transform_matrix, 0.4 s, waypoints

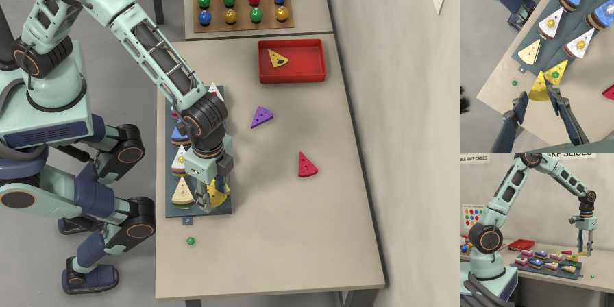R 351 -394 117, 1 -2 -100, 72 70 0, 47. Base. Camera 248 -1153 1365, 11 56 -82, 98 -21 -2
matrix: -0.697 0.717 0.013 0.351 0.717 0.697 -0.017 -0.394 -0.021 -0.002 -1.000 0.117; gripper: 0.047
base: 0.000 0.000 0.000

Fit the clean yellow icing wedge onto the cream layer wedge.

matrix: -0.267 0.964 0.000 0.292 0.964 0.267 -0.005 -0.337 -0.005 -0.001 -1.000 0.101; gripper: 0.043
